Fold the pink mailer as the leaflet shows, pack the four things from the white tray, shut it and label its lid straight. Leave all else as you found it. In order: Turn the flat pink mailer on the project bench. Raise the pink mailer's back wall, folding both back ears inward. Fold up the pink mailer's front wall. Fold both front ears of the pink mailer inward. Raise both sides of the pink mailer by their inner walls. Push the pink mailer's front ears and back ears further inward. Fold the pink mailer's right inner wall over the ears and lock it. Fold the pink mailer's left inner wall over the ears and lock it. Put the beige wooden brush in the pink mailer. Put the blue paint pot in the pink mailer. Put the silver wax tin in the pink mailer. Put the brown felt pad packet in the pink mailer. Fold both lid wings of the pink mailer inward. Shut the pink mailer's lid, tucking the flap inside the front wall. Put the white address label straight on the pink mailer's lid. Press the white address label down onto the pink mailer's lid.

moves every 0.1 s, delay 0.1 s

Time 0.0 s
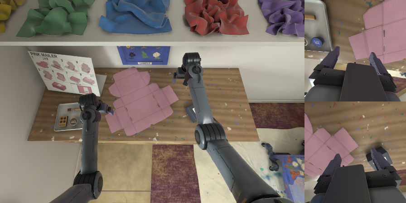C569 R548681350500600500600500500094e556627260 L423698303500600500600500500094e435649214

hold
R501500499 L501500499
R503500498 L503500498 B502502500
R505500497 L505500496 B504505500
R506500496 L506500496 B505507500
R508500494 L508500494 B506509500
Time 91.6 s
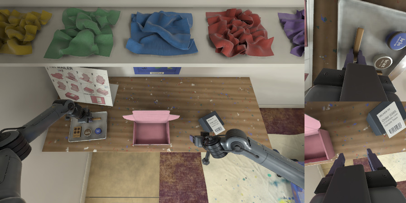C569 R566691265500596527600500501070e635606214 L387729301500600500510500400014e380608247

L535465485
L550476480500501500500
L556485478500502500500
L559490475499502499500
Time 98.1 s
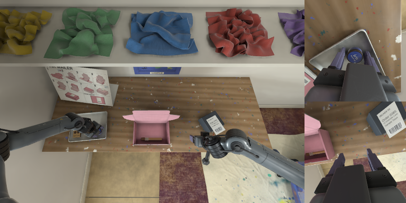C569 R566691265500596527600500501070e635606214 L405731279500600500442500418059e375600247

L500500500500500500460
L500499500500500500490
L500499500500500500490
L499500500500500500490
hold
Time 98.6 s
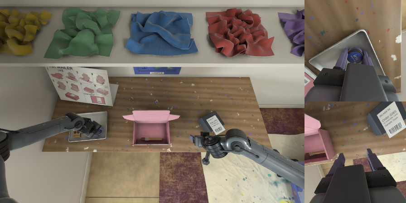C569 R566691265500596527600500501070e635606214 L405731279500600500443500418043e375601247

L500500500
hold
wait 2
L500482500
L503465500
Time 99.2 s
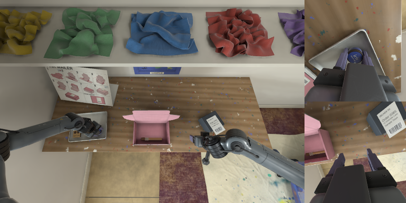C569 R566691265500596527600500501070e635606214 L405728279500600500443500418043e373599246

L515459499501496500500e488478497
L534462496501492500500
L550472494501489500500
L557482492501487500500
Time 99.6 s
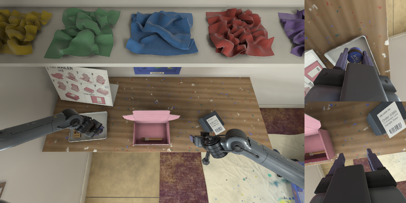C569 R566691265500596527600500501070e635606214 L415714278500600501450501414043e370592245

L561487492502486499500
L562487493502486499500e525515523
L561487492502486499500e532516526
L561488494502487499500e537517527
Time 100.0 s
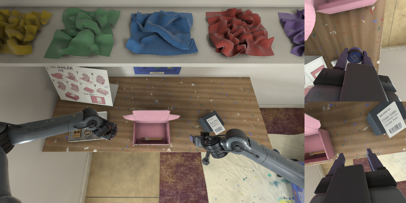C569 R566691265500596527600500501070e635606214 L445706274500600505471505404043e381599256

L562491496501488499500
L562494499501490500500
L563498501501492500500
L563501502501494500500
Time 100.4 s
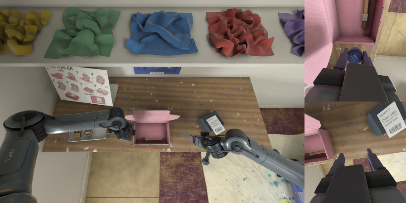C569 R566691265500596527600500501070e635606214 L473704273500600507486507401043e403608267

L563501504501494500500e561513516
L563501504501494500500e562510512
L563501504501494499500e561508507
L560504504501495499500
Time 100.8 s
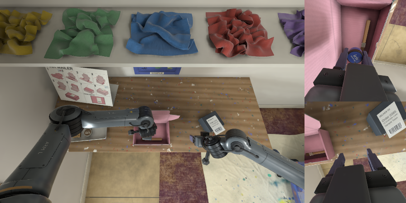C569 R566691265500596527600500501070e635607214 L501705275500600508496508400043e431613272

L550518506501496500500
L536535507500497500500
L518547508500498499500
L505550509
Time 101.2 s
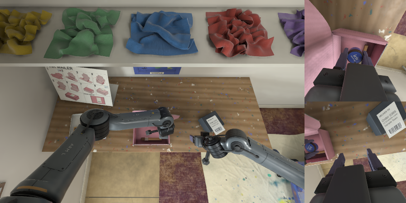C569 R566691265500596527600500501070e635607214 L517718277499600508501508400043e450619268

L498541507
L498528505
L498515504
hold
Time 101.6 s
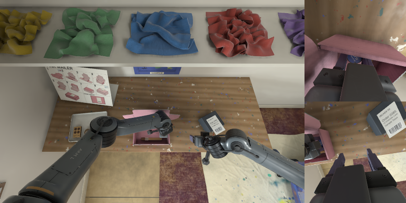C569 R566691265500596527600500501070e635606214 L517731280500600508501508400043e454622263

hold
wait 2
L500500500500500500510
hold
hold
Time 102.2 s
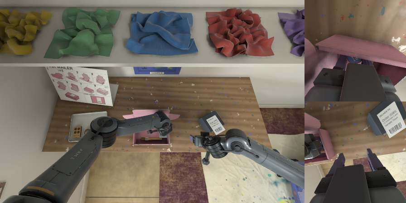C569 R566691265500596527600500501070e635606214 L517731280500600509501509400044e454622263

hold
L500496499
L500479496e493492509
L499460494e486486515
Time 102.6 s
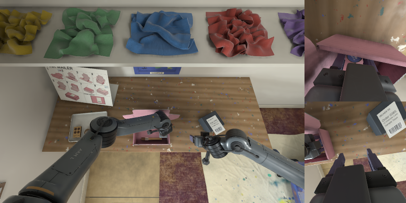C569 R566691265500596527600500501070e635606214 L517727279500600509501509400053e452621265

L495446492
L487442490500501501521
L465460492499506501500
L443482494498512501500
